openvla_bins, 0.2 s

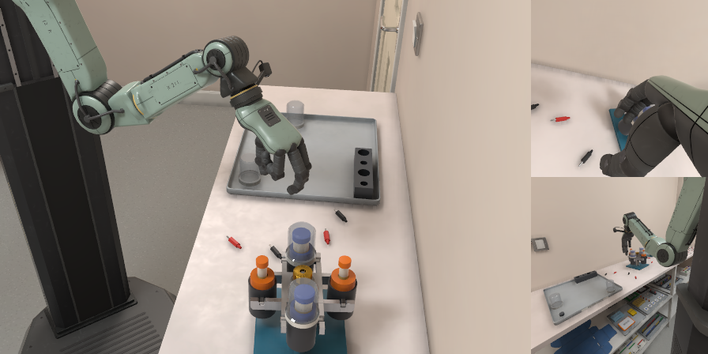R 29 -2 1175, 0 81 58, 73 40 -56, 64, tips 20 14 148, 30 97 150, 8 97 149, -13 49 79. Base. Camera 883, 0 -81 -58

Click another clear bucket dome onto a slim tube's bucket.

118 118 163 128 124 124 140 128 128 128 128 128 128 128 128 128 128 128 128 128 128 128
